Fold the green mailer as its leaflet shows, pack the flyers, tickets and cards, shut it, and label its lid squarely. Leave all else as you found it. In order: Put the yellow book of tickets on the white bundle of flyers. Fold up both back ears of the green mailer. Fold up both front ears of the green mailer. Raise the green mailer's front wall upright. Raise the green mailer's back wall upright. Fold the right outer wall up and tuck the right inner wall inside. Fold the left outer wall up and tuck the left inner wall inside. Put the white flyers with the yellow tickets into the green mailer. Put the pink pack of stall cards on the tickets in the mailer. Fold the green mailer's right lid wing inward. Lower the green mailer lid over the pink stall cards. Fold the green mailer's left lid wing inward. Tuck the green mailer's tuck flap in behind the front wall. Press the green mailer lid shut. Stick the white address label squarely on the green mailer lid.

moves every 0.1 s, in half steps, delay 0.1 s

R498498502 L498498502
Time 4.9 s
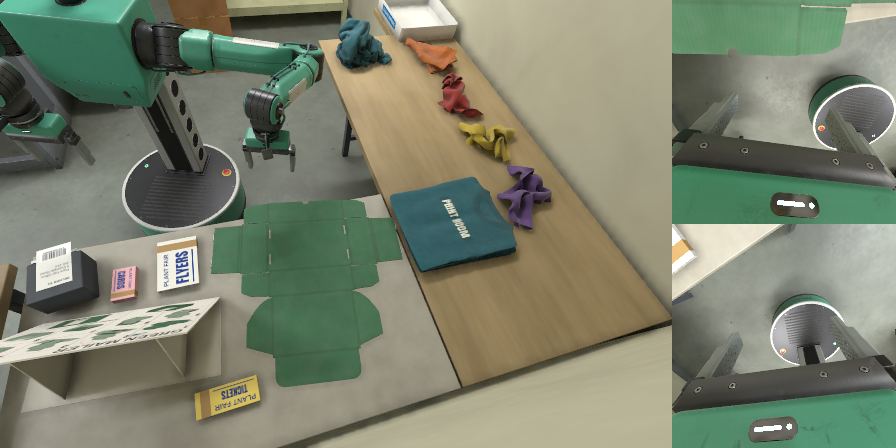C559 R350661383501600500400501503110e258619396 L471684406500600501400500503110e492655492

R498494502 L498494502
R498486502e502490500 L498486502e500486498
R497476503e502478500 L498474502e500474498
R497464503e502466500 L498462502e500462498
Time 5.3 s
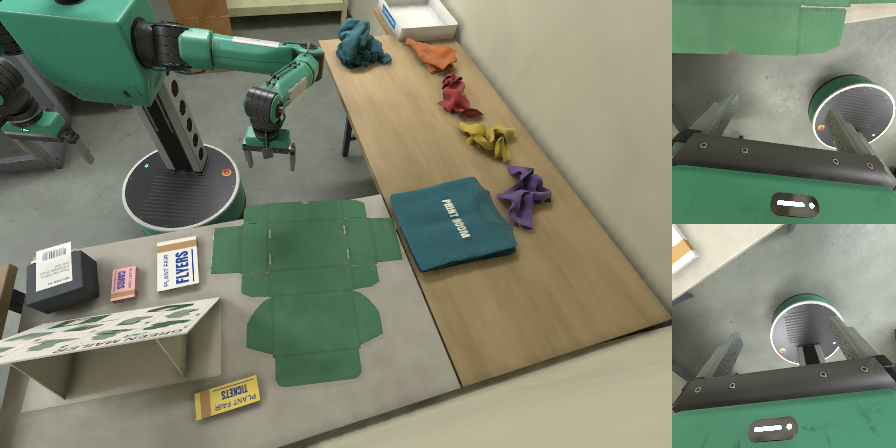C559 R350658383500600500400500503110e258616396 L471682406500600501400500503110e492653492

R497454503e504460499 L497454503e501458496
R498444502e504454501 L498444500e501454494
R498450502e504458501 L498448502e501456496
R498458500e504464499 L498458502e500462498
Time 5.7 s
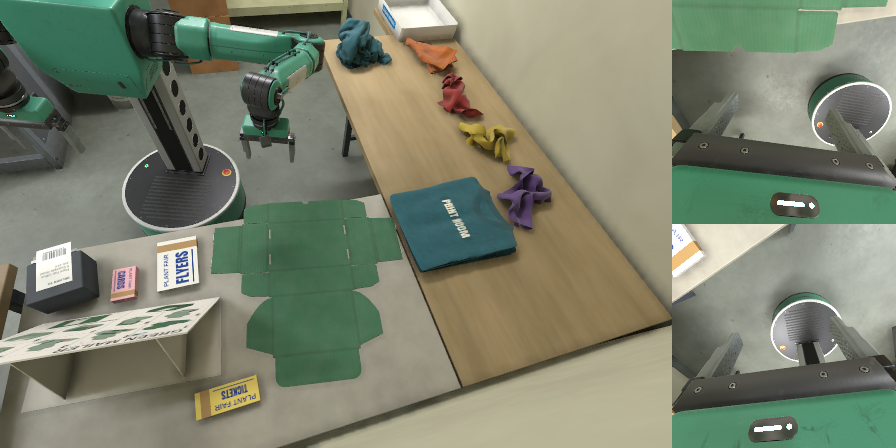C559 R350648383500600500400501503110e258607396 L471671406500600501400500503110e492644492

R498460500e504464499 L498460502e500460498
R498460502e504462499 L498460500e500460498
R498460502e502462500 L497458503e500458498
R498460502e502462500 L497458503e500458498
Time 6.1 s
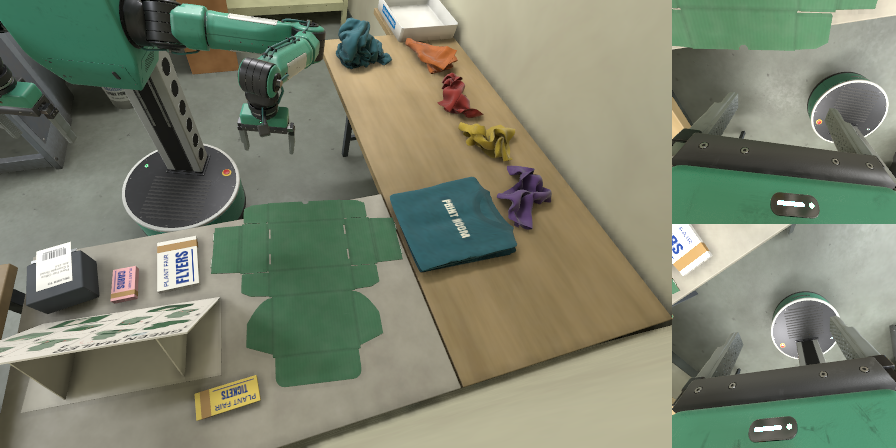C559 R350640383500600500400500503110e258598396 L471663406500600501400500503110e492636492

R498460502e502462500 L498460502e500458498
R497458503e502462500 L498458500e500458498
R497460503e502462500 L498458502e500458498
R498460502e504462499 L498458502e500460498
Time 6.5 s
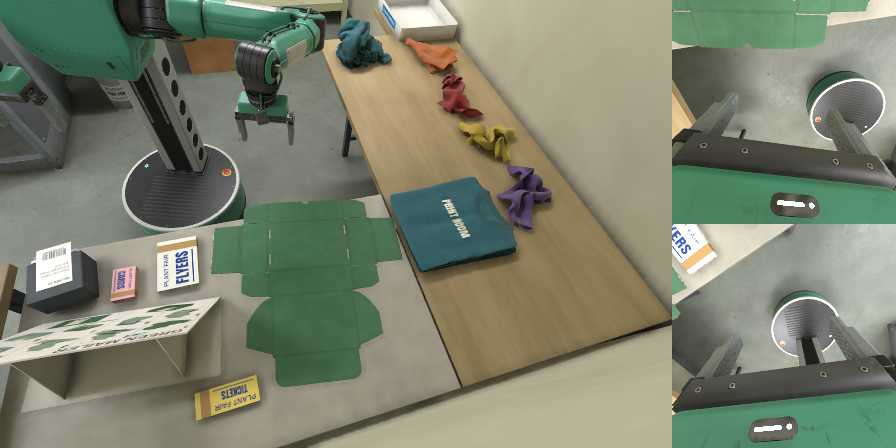C559 R350631383500600500400500503110e258590396 L471655406500600501400500503110e492627492

R498458502e504462499 L498458502e500458498
R498458502e504462499 L498458502e500458498
R497458503e502462500 L497458503e500458498
R497460503e502462500 L497458503e500458498
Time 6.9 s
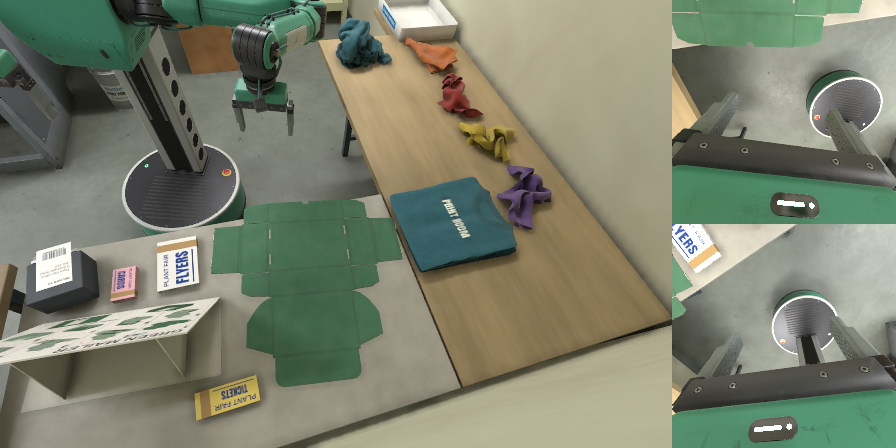C559 R350623383500600500400500503110e258581396 L471646406500600501400500503110e492619492

R498460502e504462499 L498458502e500458498
R498460502e504464499 L498460502e500458498
R498466502e503466497 L498466502e500460498
R497478503e502474498 L497476503e500466500
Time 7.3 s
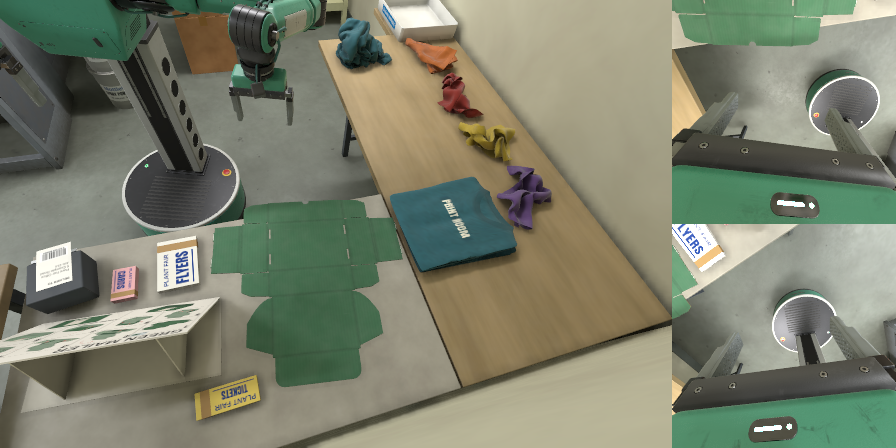C559 R350615383500600500400500503110e258573396 L471639406500600501400500503110e492610492

hold
hold
hold
hold
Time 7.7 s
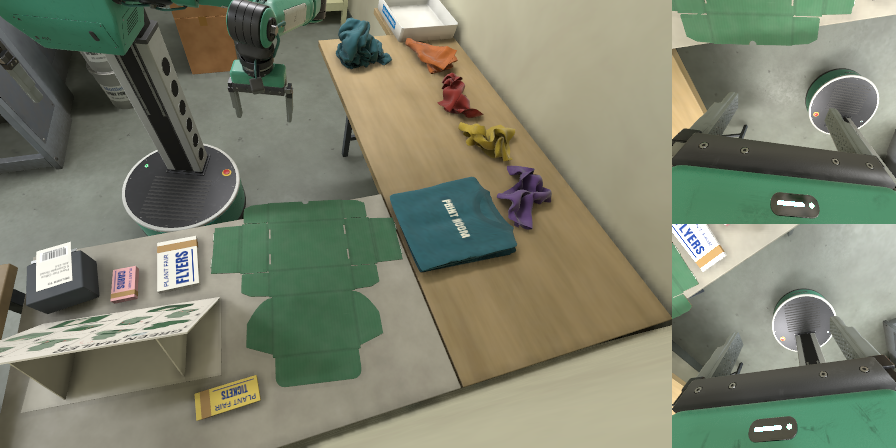C559 R350614383500600500400500503110e258572396 L471638406500600501400500503110e492608492

R498496502
L498496502
B501503501
B502509501
B503516502
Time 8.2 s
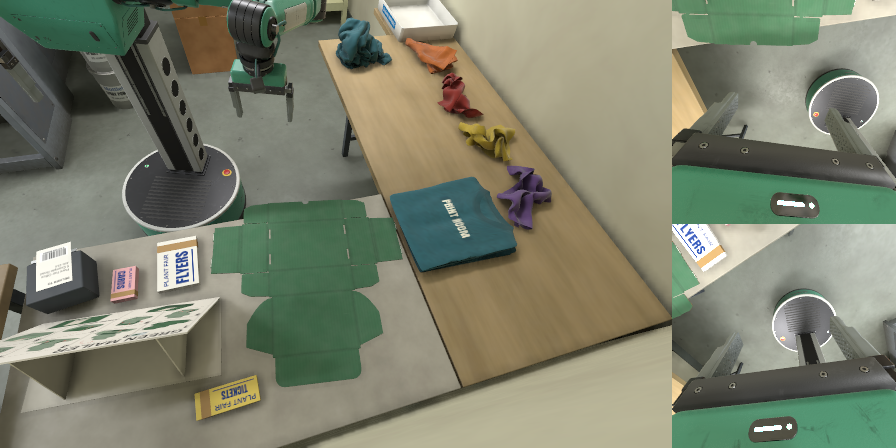C559 R351614383501600500400501503110e260572395 L472637406500600501400500503110e493608492

B504523504
B505529505
B506535506
B507540506
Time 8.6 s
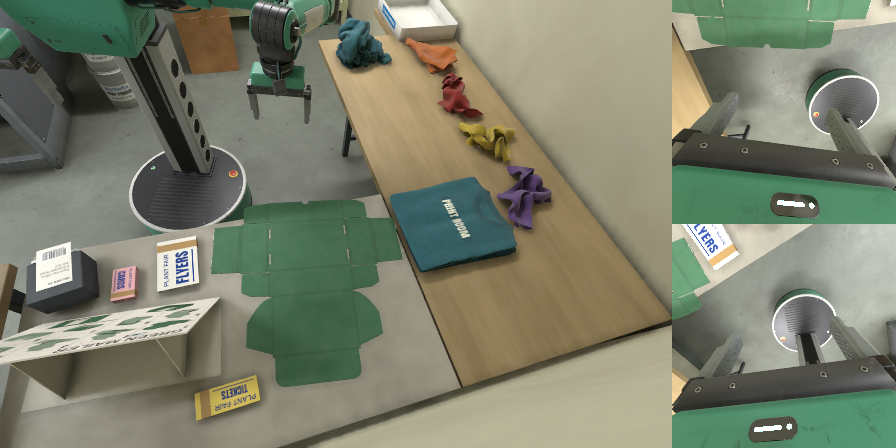C559 R365614380501600500400501501110e273572392 L485638405500600501400500501110e505608492

B508545507
B509550508
B510555509
B510559510
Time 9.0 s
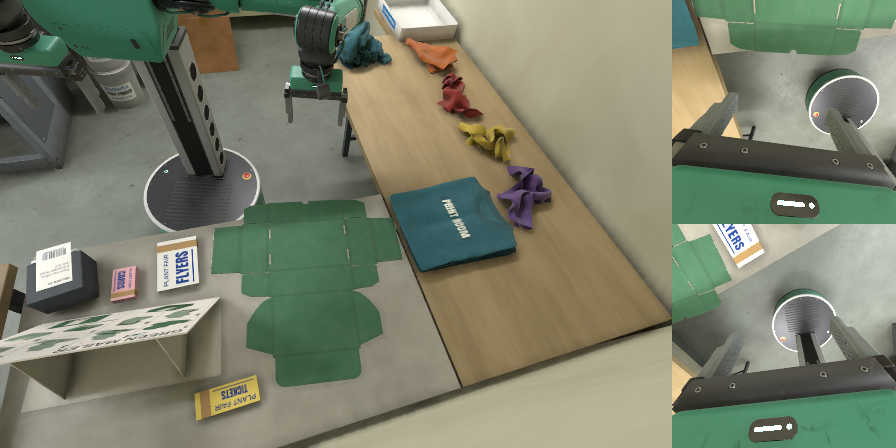C559 R388614377501600500400501499110e297572386 L508637404500600501400500499110e526608492

B511562510
B511565511
B512567511
B512568511
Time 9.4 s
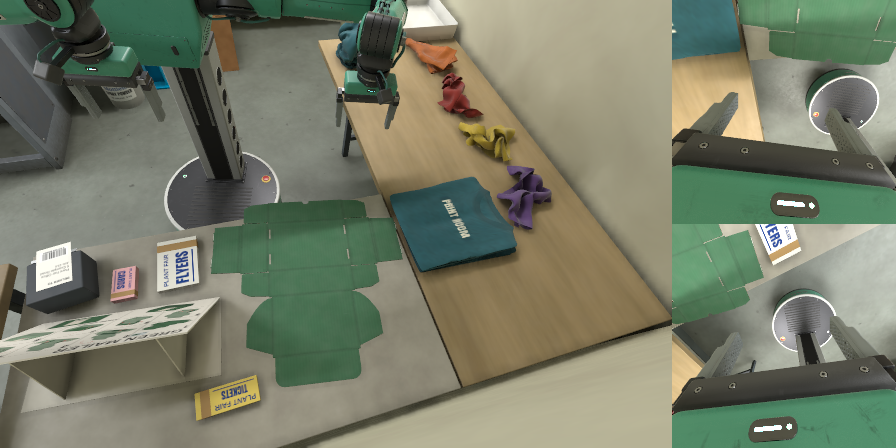C559 R420614373501600500400501496110e327572380 L539638405500600501400500496110e553608493

B512569511
B512569511
B512569511
B512568511
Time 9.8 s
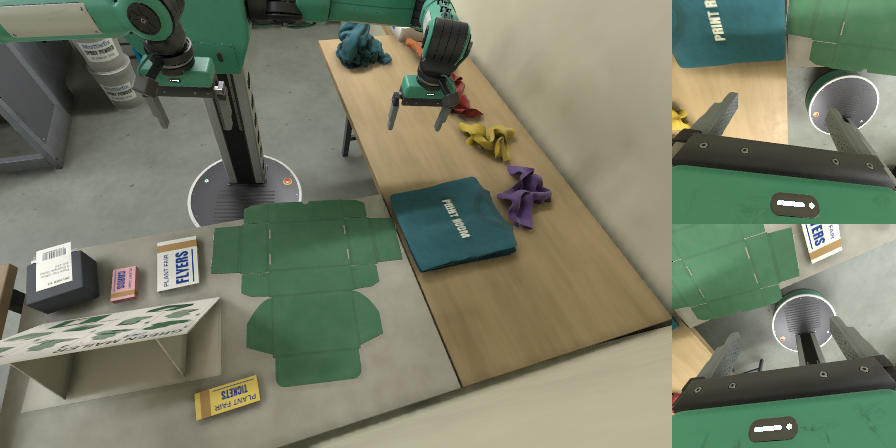C559 R453614370500600500400500493110e361572374 L571638406500600501400500493110e583608494

B511566511
B511563511
B511560510
B510557509
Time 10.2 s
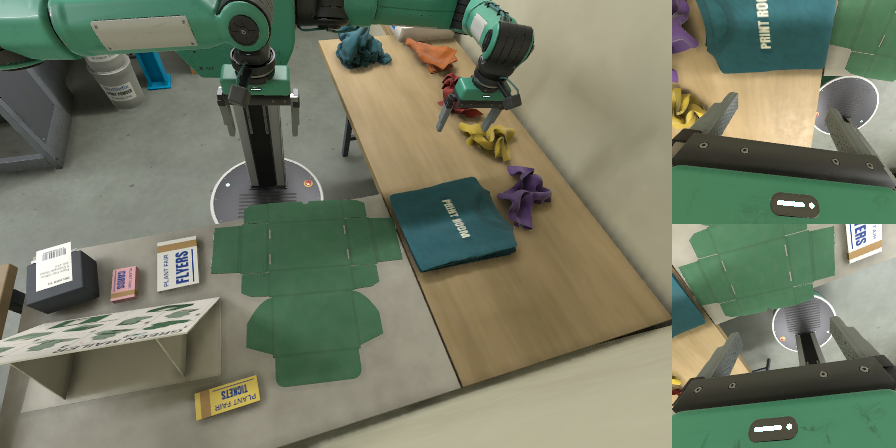C559 R484614369500600500401500489110e391572369 L601638408499600501401500490110e610608496

B509553508
B508548508
B508543507
B507537506
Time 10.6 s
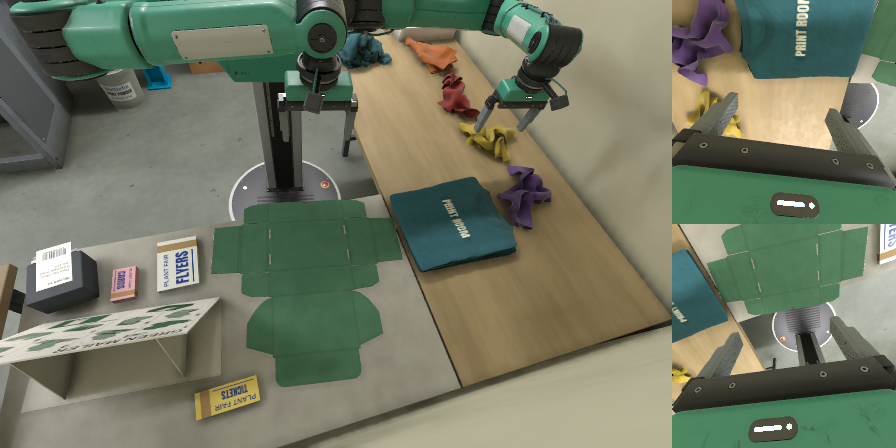C559 R508614368500600500401500487110e415572367 L624638410499600501401499487110e631608499

B506531505
B504525505
B503519503
B502512502
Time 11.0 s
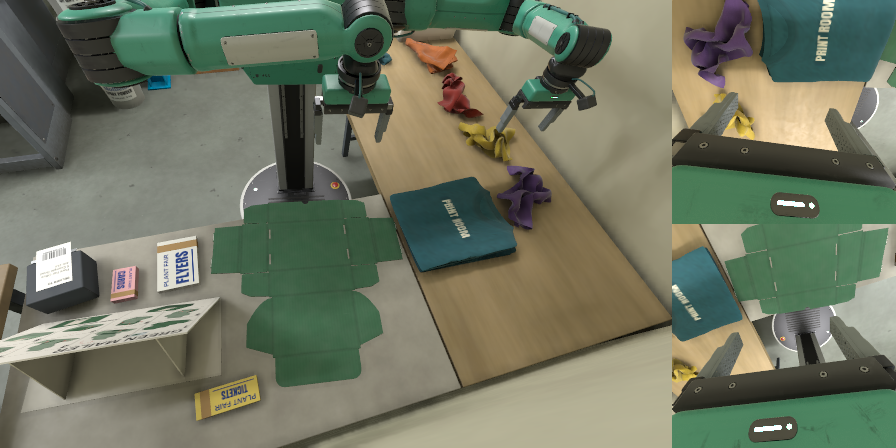C559 R521614368500600500401500486110e428572365 L637638411499600501401500486110e642608500

B501506501
hold
hold
hold
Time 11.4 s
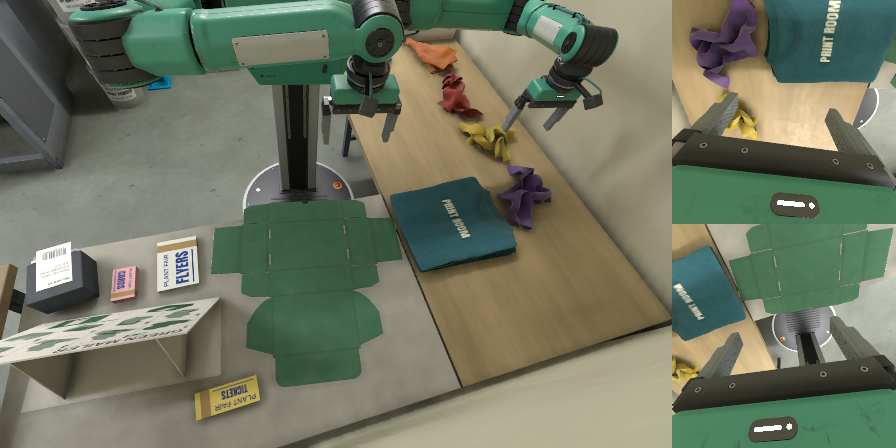C559 R522614368501600500401501486110e430572365 L638637411500600501401500486110e644608500

hold
hold
hold
hold
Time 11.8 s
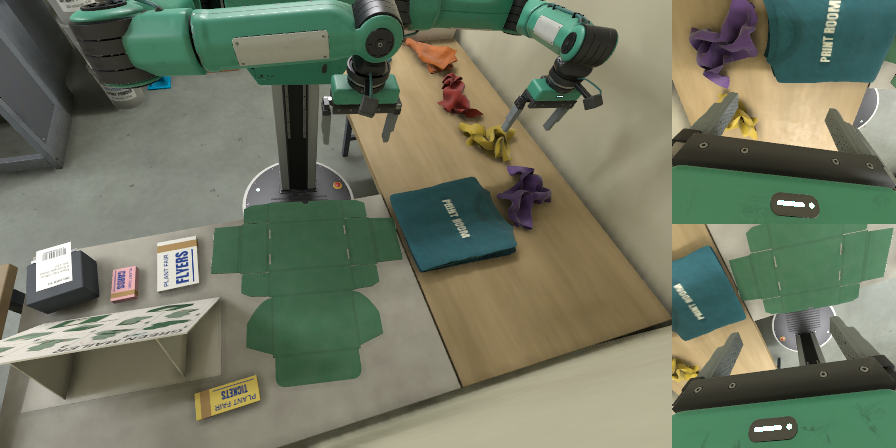C559 R523614368500600500401500486110e430572365 L638638412499600501401500486110e644608500

hold
hold
R501500504502500498500
R506504509507502494500
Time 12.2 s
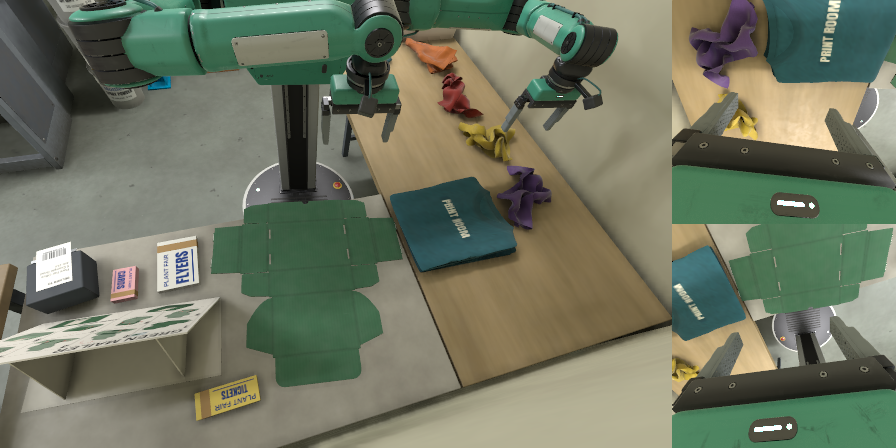C559 R523614368501600500401501486110e430572365 L638638411500600501401500486110e644608500

R511508514513502493500e502508498
R516510519516504488500e500506498
R522510526521506485500e497512497
R528512533529510481500e497520495
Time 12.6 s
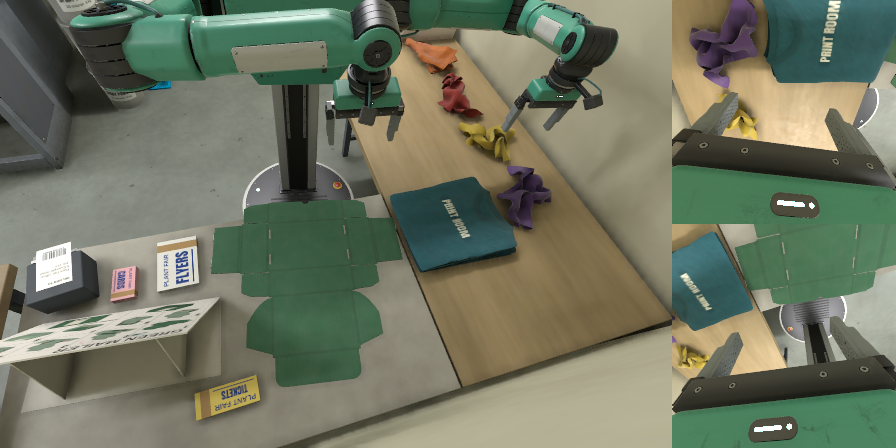C559 R527616372509599512401510489110e430574365 L638638411500600501401500486110e644608500

R536510535534512478500e497520495
R543506536539516473500e494526493
R549498534543520470500e490532492
R554492531547526469500e490534492
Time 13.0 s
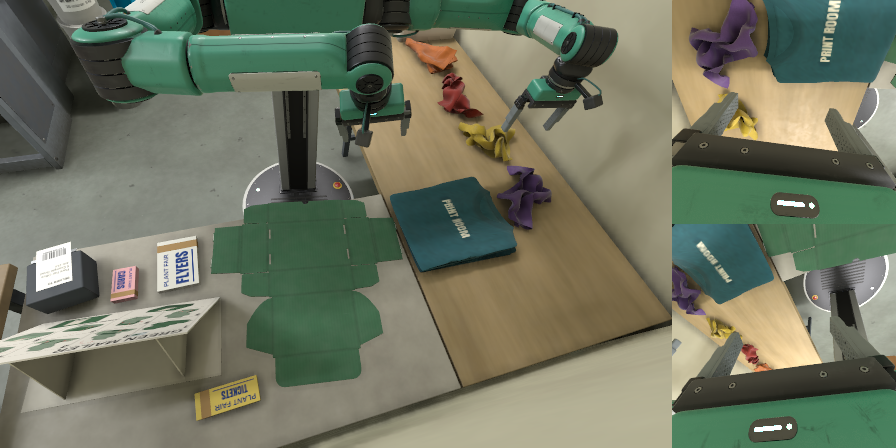C559 R536618379529589536405529506110e428579363 L638638411500600501401500486110e644608500

R558484522552530468500e494532493
R561474509556536467500e488538492
R564466492559544469500e488542492
R563464472563550470500e484544493
